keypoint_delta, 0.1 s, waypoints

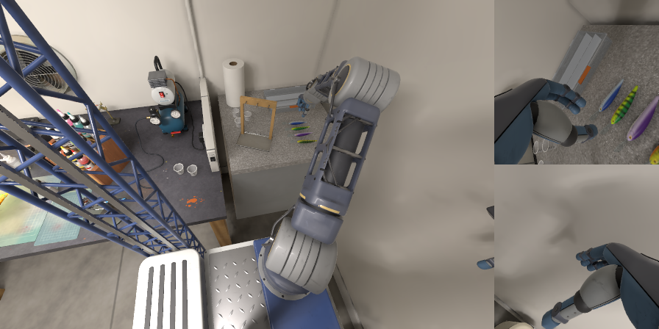R 522 435 72, 0 100 0, 98 0 19, 81, tips 13 -10 103, 18 89 104, 3 90 105, -11 90 102. L 259 604 730, -8 100 -3, 4 -2 -100, 28, tips 13 -19 105, 20 -59 105, 5 -59 105, -9 -34 56. Camera 743, 0 82 58, 100 0 0

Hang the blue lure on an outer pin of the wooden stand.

R500500500 L496555549523500497510500504t500500499i500500500m500500500r500500500
